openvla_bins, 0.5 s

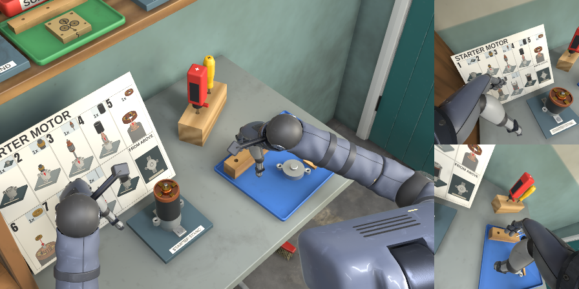R 81 34 1317, 0 65 76, -38 -70 60, 71, tips 15 4 125, 24 90 126, 6 90 125, -10 40 66, -21 39 60. L -236 128 1131, 28 41 87, 69 55 -48, 96, tips 15 12 123, 21 -106 124, 4 -106 125, -13 -107 122, -28 -104 102. Base. Camera 1145, 1 -66 -75

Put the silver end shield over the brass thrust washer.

201 121 179 126 160 169 187 128 128 128 128 128 128 128 128 128 128 128 128 128 128 128 128 128 128 128 128 128 255 128 128 128 128 128 128 128 128 128 128 128 128 128 128 128 128 128 128
